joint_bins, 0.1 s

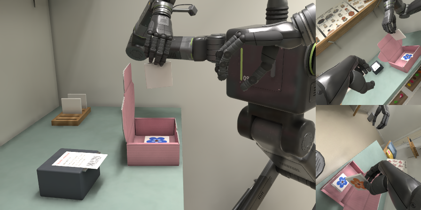R joints 91 58 -41 131 101 -96 9, 342 -190 1088, 14 -17 -97, 49 87 -8, 3, tips 16 38 123, 21 57 125, 4 56 124, -13 52 122, -28 54 109. L joints 93 73 -63 122 114 -50 -12, 418 167 1094, 21 -37 -91, -45 78 -42, 30, tips 15 -24 124, 21 -69 125, 4 -69 125, -12 -70 122, -27 -72 109. Torso joints 234. Base. Camera 870 524 1200, -57 -78 -28, -81 59 -1

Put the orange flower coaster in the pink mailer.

119 128 121 134 116 131 131 0 128 128 128 128 128 128 128 128 128 128 128 128 128 128 128 128 128 128 128 128 128 128 80 128 128 128 128 128 128 128 128 128 128 128 128 128 128 128 128 128 128 128
